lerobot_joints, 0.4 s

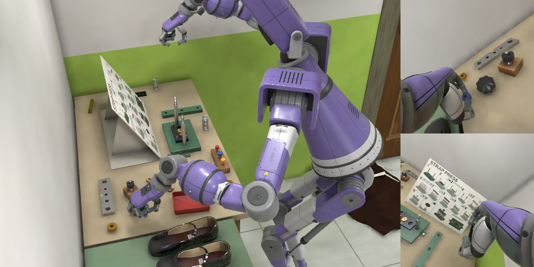R joints 116 55 -63 90 86 -79 4, 585 -241 301, 0 0 -100, 86 50 0, 18, tips 17 24 106, 17 71 108, 7 44 74, -10 40 66. L joints 28 63 -7 111 33 -70 56, 476 428 35, 1 0 -100, -86 -50 -1, 7, tips 18 -31 106, 18 -62 108, 6 -44 67, -10 -41 59. Torso joints 406. Base. Camera -36 1410 1155, 24 -77 -59, -96 -28 -3
{"right_j1.pos": 115.7, "right_j2.pos": 54.5, "right_j3.pos": -62.6, "right_j4.pos": 90.0, "right_j5.pos": 85.8, "right_j6.pos": -78.6, "right_j7.pos": 4.2, "right_grip.pos": 19, "right_thumb_x.pos": 17.3, "right_thumb_y.pos": 24.2, "right_thumb_z.pos": 105.9, "right_index_x.pos": 17.3, "right_index_y.pos": 70.5, "right_index_z.pos": 107.6, "right_middle_x.pos": 6.5, "right_middle_y.pos": 43.7, "right_middle_z.pos": 73.9, "right_ring_x.pos": -10.3, "right_ring_y.pos": 40.3, "right_ring_z.pos": 65.7, "left_j1.pos": 27.9, "left_j2.pos": 63.5, "left_j3.pos": -6.6, "left_j4.pos": 110.7, "left_j5.pos": 32.7, "left_j6.pos": -70.4, "left_j7.pos": 56.2, "left_grip.pos": 7, "left_thumb_x.pos": 17.8, "left_thumb_y.pos": -30.7, "left_thumb_z.pos": 106.4, "left_index_x.pos": 17.9, "left_index_y.pos": -61.5, "left_index_z.pos": 108.2, "left_middle_x.pos": 6.4, "left_middle_y.pos": -43.9, "left_middle_z.pos": 66.9, "left_ring_x.pos": -10.0, "left_ring_y.pos": -40.6, "left_ring_z.pos": 59.0, "t1.pos": 406.3, "forward.pos": 0.0, "left.pos": 0.0, "turn_left.pos": 0.0}

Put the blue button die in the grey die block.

{"right_j1.pos": 115.8, "right_j2.pos": 54.5, "right_j3.pos": -62.5, "right_j4.pos": 90.0, "right_j5.pos": 85.8, "right_j6.pos": -78.8, "right_j7.pos": 4.2, "right_grip.pos": 19, "right_thumb_x.pos": 17.3, "right_thumb_y.pos": 24.2, "right_thumb_z.pos": 105.9, "right_index_x.pos": 17.2, "right_index_y.pos": 70.8, "right_index_z.pos": 107.5, "right_middle_x.pos": 6.5, "right_middle_y.pos": 44.1, "right_middle_z.pos": 73.2, "right_ring_x.pos": -10.3, "right_ring_y.pos": 40.3, "right_ring_z.pos": 65.8, "left_j1.pos": 43.9, "left_j2.pos": 60.6, "left_j3.pos": -13.5, "left_j4.pos": 121.1, "left_j5.pos": 34.0, "left_j6.pos": -89.7, "left_j7.pos": 60.2, "left_grip.pos": 0, "left_thumb_x.pos": 18.0, "left_thumb_y.pos": -36.4, "left_thumb_z.pos": 103.6, "left_index_x.pos": 19.6, "left_index_y.pos": -52.6, "left_index_z.pos": 103.6, "left_middle_x.pos": 6.5, "left_middle_y.pos": -43.9, "left_middle_z.pos": 62.8, "left_ring_x.pos": -10.0, "left_ring_y.pos": -42.2, "left_ring_z.pos": 56.0, "t1.pos": 405.4, "forward.pos": -0.1, "left.pos": -0.2, "turn_left.pos": 0.0}
